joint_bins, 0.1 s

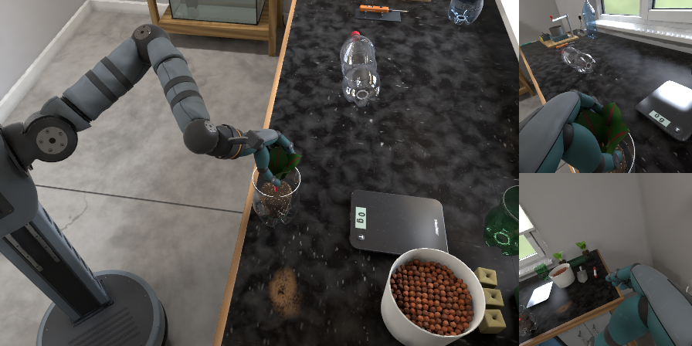R joints 67 46 -15 118 -87 80 -109, 394 -71 357, -10 84 -54, 98 17 9, 96, tips 15 -12 123, 21 106 124, 4 106 125, -13 107 122, -28 104 102. L joints 27 112 -32 115 -122 87 -38, 336 557 173, 42 27 -87, 41 -91 -8, 45, tips 16 -15 124, 21 -78 125, 4 -74 125, -12 -70 122, -28 -72 109. Torso joints 699. Camera 767 203 849, -52 36 -78, 58 81 -2

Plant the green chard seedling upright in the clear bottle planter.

128 128 128 128 128 128 128 255 128 128 128 128 128 128 128 128 128 128 128 128 128 128 128 128 128 128 128 128 128 128 127 128 130 128 128 127 128 128 128 128 128 127 128 128 127 128 128
